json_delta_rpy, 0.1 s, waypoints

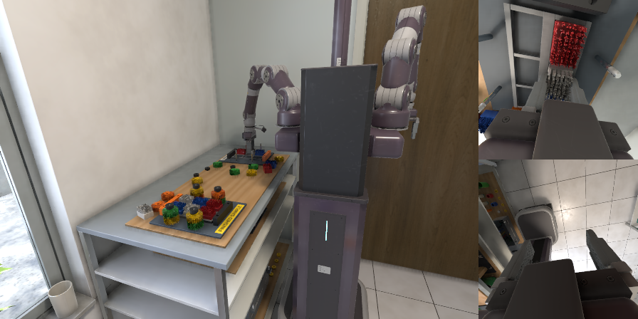R 306 -277 191, 0 0 -100, 0 -100 0, 94. L 375 495 52, 0 0 -100, 100 1 0, 38. Base. Camera -1042 -30 494, 87 37 -31, 38 -92 -5

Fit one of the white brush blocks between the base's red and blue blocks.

{"right": {"position": {"x": -0.1, "y": 0.0, "z": 0.0}}, "left": {"position": {"x": -0.5, "y": -1.1, "z": -13.8}, "rotation": {"roll": -0.1, "pitch": 0.1, "yaw": -0.6}, "grip": 0.30}, "base": {"forward": 0.2, "left": -0.1, "turn_left": 0.0}}
